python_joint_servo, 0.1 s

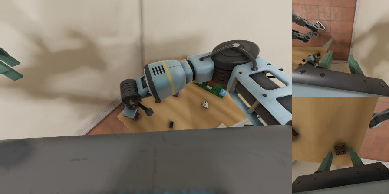R joints 110 5 -109 100 -101 71 31, 380 44 33, 0 1 -100, -92 39 1, 51. L joints 151 68 -99 118 -68 104 -3, 399 334 353, 1 0 -100, 82 57 1, 51. Torso joints 401. Base. Head -3 60. Camera 182 -4 548, 50 -3 -87, -5 -100 0
right.servo_j([1.923, 0.079, -1.909, 1.752, -1.762, 1.242, 0.550])
right.gripper.move(0.051)
left.servo_j([2.643, 1.184, -1.726, 2.059, -1.186, 1.812, -0.059])
left.gripper.move(0.051)
torso.move(0.401)
base.move(0.000, 0.000, 0.000)
head.move(-0.052, 1.052)

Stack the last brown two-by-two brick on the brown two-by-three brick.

right.servo_j([1.902, 0.075, -1.922, 1.736, -1.782, 1.229, 0.551])
